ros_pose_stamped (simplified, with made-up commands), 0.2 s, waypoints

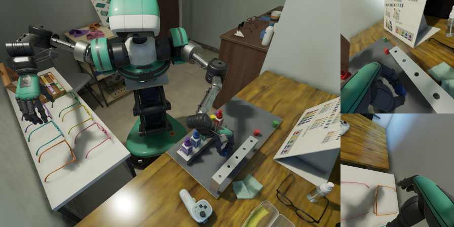R 444 -398 277, 0 0 -100, 100 0 0, 96, tips 15 -12 123, 21 106 124, 4 106 125, -13 107 122, -28 104 102. L 664 258 79, 26 8 -96, 35 -94 1, 18, tips 15 -28 124, 24 -61 126, 6 -61 125, -10 -40 66, -21 -39 59. Base. Camera 1017 -14 706, -70 11 -70, 21 98 -5
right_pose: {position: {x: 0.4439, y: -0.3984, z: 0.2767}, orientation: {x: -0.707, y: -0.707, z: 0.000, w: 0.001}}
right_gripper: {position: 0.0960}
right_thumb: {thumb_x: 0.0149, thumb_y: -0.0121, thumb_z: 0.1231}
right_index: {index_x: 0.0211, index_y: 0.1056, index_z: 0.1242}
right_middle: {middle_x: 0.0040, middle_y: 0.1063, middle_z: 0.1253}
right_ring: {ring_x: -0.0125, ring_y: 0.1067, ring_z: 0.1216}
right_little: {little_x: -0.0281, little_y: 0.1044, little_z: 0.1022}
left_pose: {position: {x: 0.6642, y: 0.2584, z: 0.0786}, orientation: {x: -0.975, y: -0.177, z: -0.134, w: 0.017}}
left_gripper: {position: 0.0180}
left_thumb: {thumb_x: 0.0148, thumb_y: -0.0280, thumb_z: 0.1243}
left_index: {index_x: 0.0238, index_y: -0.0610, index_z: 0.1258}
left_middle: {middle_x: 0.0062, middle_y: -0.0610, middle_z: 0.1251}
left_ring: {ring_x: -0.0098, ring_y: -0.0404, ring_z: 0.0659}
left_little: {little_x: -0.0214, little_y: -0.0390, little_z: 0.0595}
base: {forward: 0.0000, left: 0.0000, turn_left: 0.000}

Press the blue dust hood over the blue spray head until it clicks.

right_pose: {position: {x: 0.4434, y: -0.3981, z: 0.2770}, orientation: {x: -0.707, y: -0.707, z: 0.000, w: 0.000}}
right_thumb: {thumb_x: 0.0149, thumb_y: -0.0120, thumb_z: 0.1231}
left_pose: {position: {x: 0.6435, y: 0.2352, z: 0.1125}, orientation: {x: -0.991, y: -0.001, z: -0.132, w: -0.006}}
left_gripper: {position: 0.0006}
left_thumb: {thumb_x: 0.0168, thumb_y: -0.0439, thumb_z: 0.1205}
left_index: {index_x: 0.0228, index_y: -0.0558, index_z: 0.1232}
left_middle: {middle_x: 0.0062, middle_y: -0.0541, middle_z: 0.1226}
left_ring: {ring_x: -0.0098, ring_y: -0.0404, ring_z: 0.0635}
left_little: {little_x: -0.0209, little_y: -0.0390, little_z: 0.0571}
base: {forward: 0.0000, left: -0.0001, turn_left: 0.000}
